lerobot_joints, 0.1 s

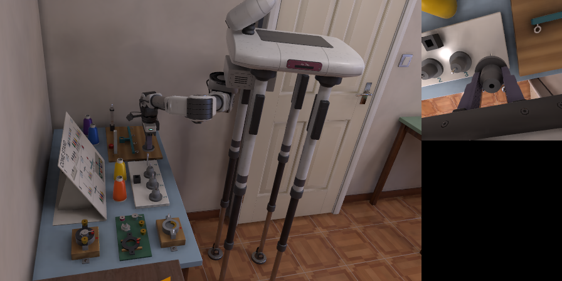R joints -77 107 98 139 84 72 106, 551 50 131, 0 0 -100, 25 -97 0, 33. Torso joints 663. Base. Camera 409 1511 998, -8 -87 -49, -99 3 11
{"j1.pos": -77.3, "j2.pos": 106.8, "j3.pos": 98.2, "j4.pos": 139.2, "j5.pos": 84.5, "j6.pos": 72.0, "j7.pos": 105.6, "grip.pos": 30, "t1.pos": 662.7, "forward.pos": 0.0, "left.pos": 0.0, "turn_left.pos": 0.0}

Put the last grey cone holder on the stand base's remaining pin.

{"j1.pos": -77.2, "j2.pos": 106.4, "j3.pos": 99.7, "j4.pos": 139.3, "j5.pos": 86.1, "j6.pos": 71.5, "j7.pos": 105.3, "grip.pos": 0, "t1.pos": 662.8, "forward.pos": -0.1, "left.pos": -0.2, "turn_left.pos": 0.0}
